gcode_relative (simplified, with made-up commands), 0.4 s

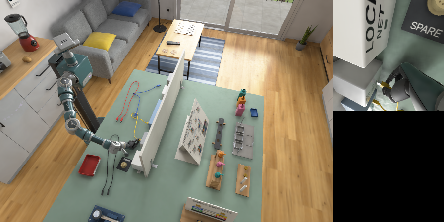R 661 -287 890, 42 90 -10, 3 -12 -99, 2, tips 17 34 124, 16 57 125, 7 45 62, -10 43 56, -22 42 51. Base. Camera 1115 -940 2289, -19 57 -80, 95 30 -1

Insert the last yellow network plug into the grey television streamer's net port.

G91 G1 X9.2 Y-1.0 Z-0.9 A0.0 B0.0 C0.0 S0.3
M100 (thumb) -1.5 0.5 -0.1
